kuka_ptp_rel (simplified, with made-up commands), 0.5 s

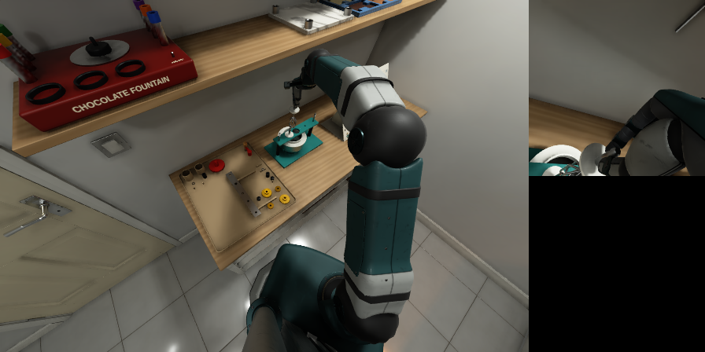R joints -31 36 69 38 0, 650 367 312, -1 0 -100, 86 51 -1, 0, tips 15 37 124, 16 56 125, 7 44 63. Torso joints 704. Base. Head 26 58. Camera 3 203 782, 48 23 -85, 43 -90 0

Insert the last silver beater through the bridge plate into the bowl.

PTP_REL {A1 2.43, A2 7.58, A3 -5.59, A4 -2.15, A5 0.08}
